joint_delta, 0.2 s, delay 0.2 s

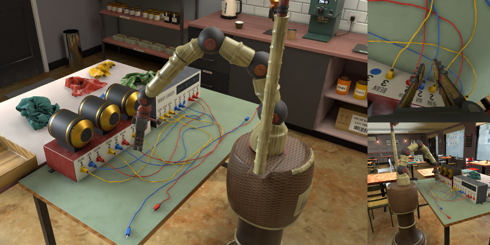R joints -27 20 37 85 2 29 -8, 593 288 100, 15 9 -98, -55 84 -1, 24. Torso joints 307. Base. Camera -507 1333 1135, 53 -68 -51, -78 -62 1

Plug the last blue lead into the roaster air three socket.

R429490511511556495343500 B500500500
